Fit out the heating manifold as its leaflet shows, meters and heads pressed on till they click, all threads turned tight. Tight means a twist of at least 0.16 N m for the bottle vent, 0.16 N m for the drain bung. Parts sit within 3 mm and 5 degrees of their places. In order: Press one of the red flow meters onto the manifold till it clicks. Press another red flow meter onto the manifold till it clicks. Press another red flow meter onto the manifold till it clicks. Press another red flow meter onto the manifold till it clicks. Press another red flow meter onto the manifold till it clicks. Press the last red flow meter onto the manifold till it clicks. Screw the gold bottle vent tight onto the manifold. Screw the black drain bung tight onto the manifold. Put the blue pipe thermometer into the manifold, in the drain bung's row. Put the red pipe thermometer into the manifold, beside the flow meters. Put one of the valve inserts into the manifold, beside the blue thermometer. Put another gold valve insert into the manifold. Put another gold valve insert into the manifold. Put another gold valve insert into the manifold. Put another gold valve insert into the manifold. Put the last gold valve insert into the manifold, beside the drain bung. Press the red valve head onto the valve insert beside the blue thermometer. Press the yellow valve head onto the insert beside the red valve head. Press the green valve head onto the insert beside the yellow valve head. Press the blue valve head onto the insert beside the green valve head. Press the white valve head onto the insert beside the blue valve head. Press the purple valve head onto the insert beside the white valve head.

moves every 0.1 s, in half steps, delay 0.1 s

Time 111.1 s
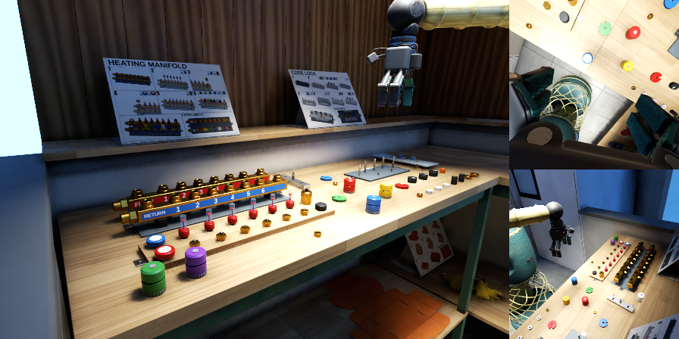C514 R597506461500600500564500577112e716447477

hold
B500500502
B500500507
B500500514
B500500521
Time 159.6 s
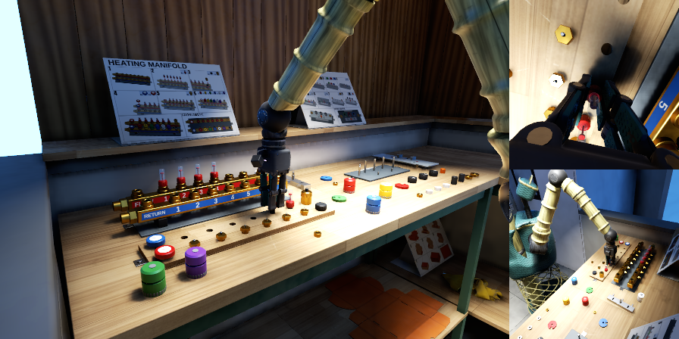C514 R513568447499600500442500581020e574426385

R463424547e500500500
R448442565e477514520
R436462577
R433474583
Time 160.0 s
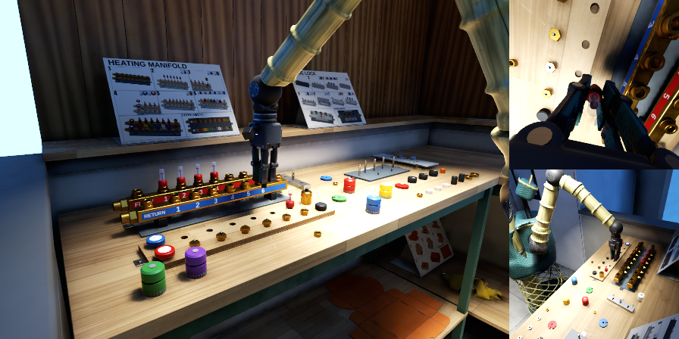C514 R506552456500600500442500581020e575426386

R434486585
R431494584
R433504583
R439510577e447550556
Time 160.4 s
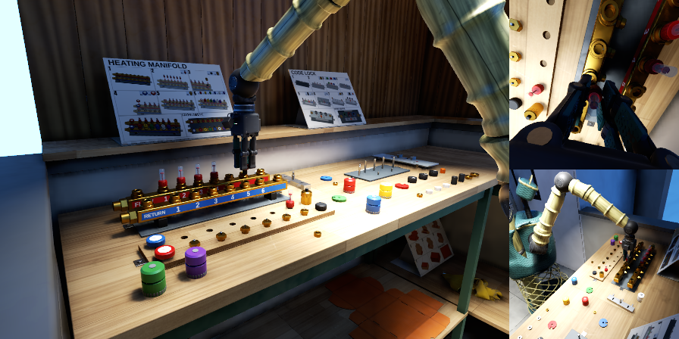C514 R489548476500600499442501581020e562436403

R452516560e455544542
R465516539e470532532
R483510519e487518517
Re496504505
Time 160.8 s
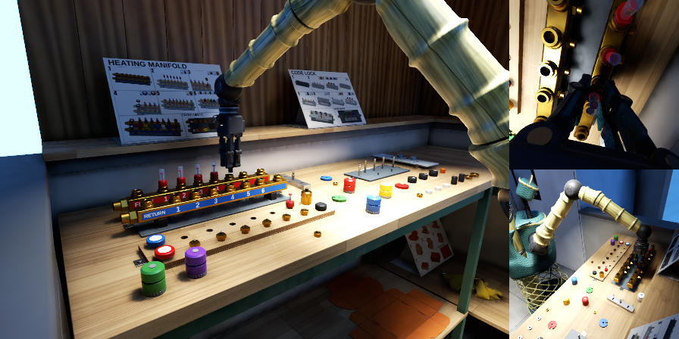C514 R480551487500600499442501581020e556443409

hold
hold
hold
hold
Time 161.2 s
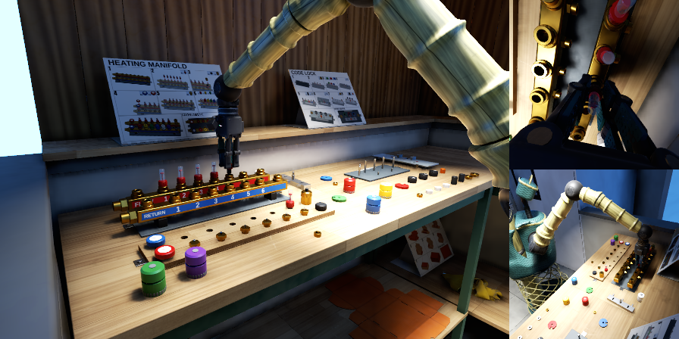C514 R479551488499600500442500581020e555443410

R501502497
R499504498
R500510500
R500514500
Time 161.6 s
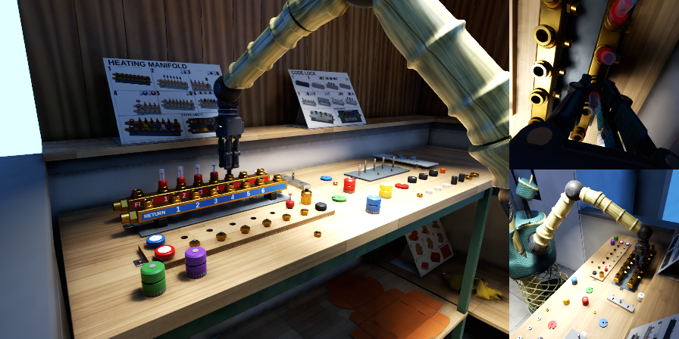C514 R479552488500600500442500581020e555443410

R502518499
R501520497
R499522498
R500520500
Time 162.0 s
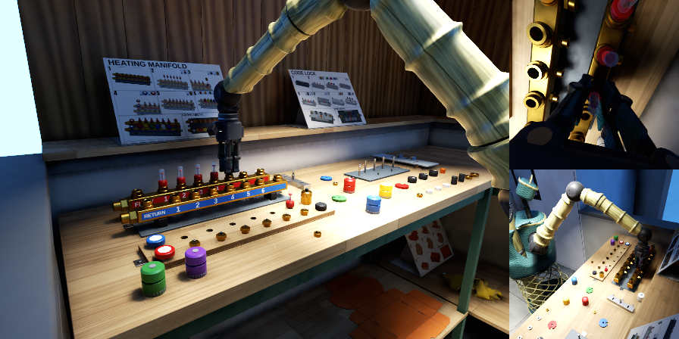C514 R479556488500600500442500581020e554445411

R500524500
R500530500
R500532500
R500530500499500498500
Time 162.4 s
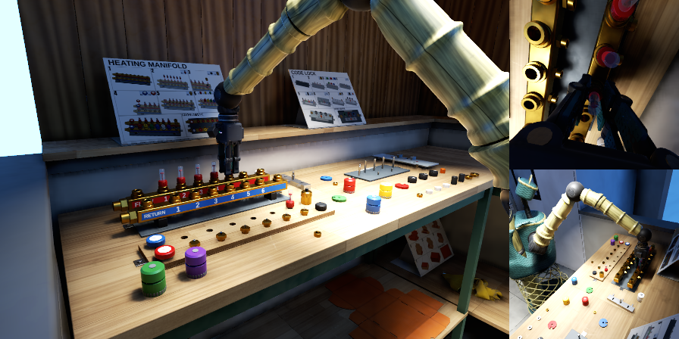C514 R479556488499600500442499581020e554445411

R500522500
R500512500
R500504500
R500498500
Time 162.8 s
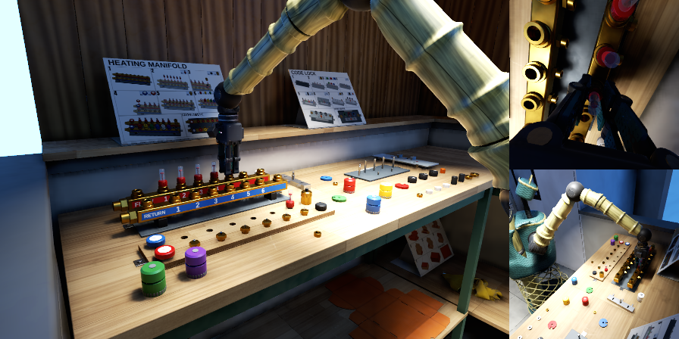C514 R479556488499600500442499581020e554445411

R499496498
hold
hold
R499496498499500498525
hold
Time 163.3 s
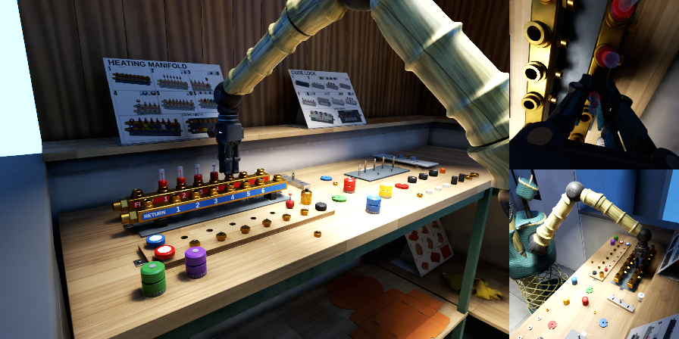C514 R479556488499600500442499581020e554444411

hold
hold
R502484499
R502456499
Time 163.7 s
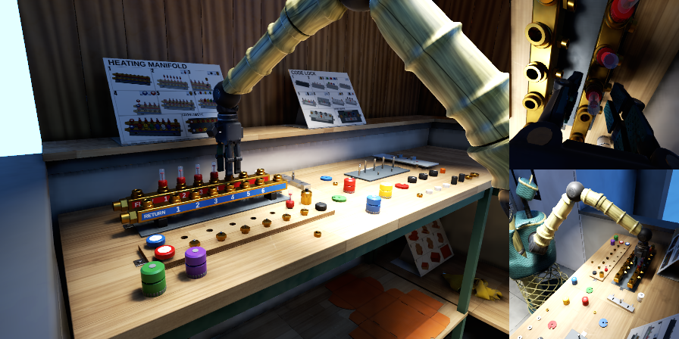C514 R479556488500600500442500581045e554445411

R505424497e521478481
R509402492e529472474
R519398484e536464470
R531400477e544458465
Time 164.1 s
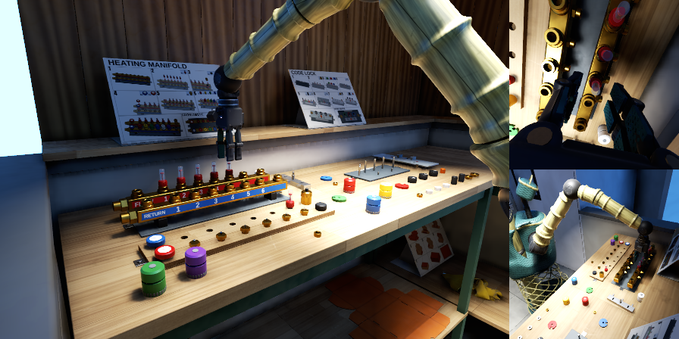C514 R480542487500600500442500581045e559440408

R550420466e554454457
R569448451e562452448
R581480441e565454444
R585508439e561460446
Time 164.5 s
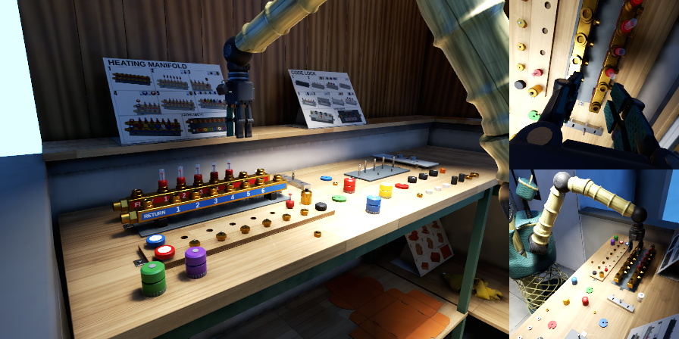C514 R490525480500600500442500581045e570430398

R584530442e553466453
R581546444e548472458
R577554446e540480465
R572564449e516490456
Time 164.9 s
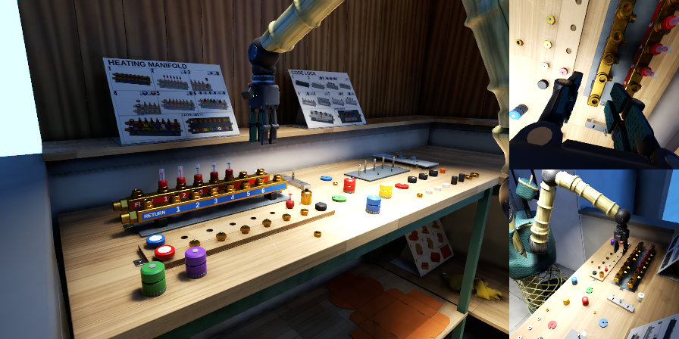C514 R509530468500600500442500581045e583422388

R562574455e492498454
R552584463e485502479
R539592472e485506506
R528596484e476512526
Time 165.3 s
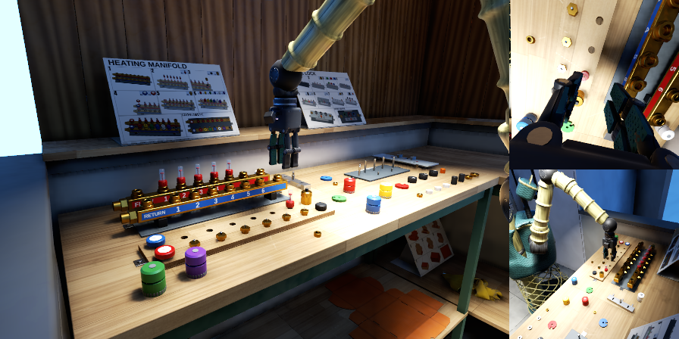C514 R522546459500600500442500581045e584421380

R515588489e471516533
R506570494e474514531
R502544496e483510522
R503518498e493504508
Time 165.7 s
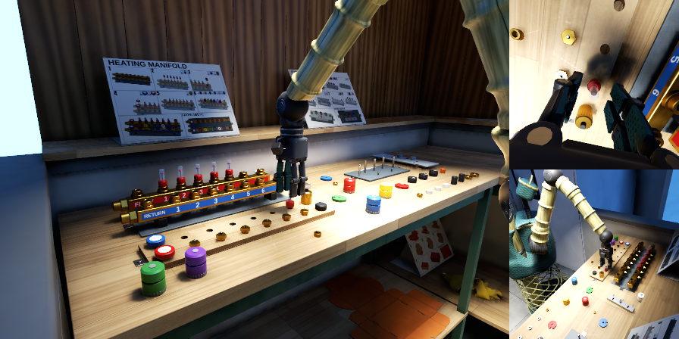C514 R526565456500600500442500581045e578424387

hold
hold
hold
hold
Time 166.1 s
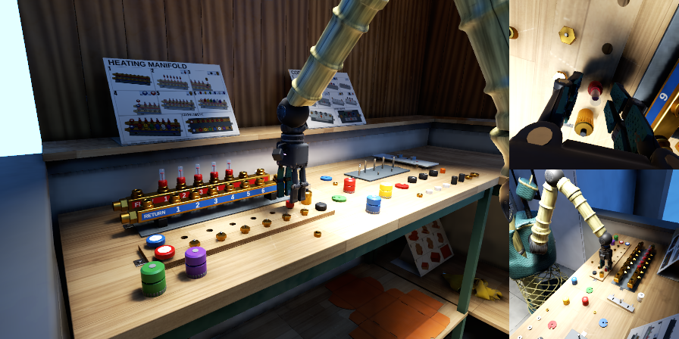C514 R527567456500600500442500581045e578425388

R498508501
R498516501
R498520501
R500518500500500500492
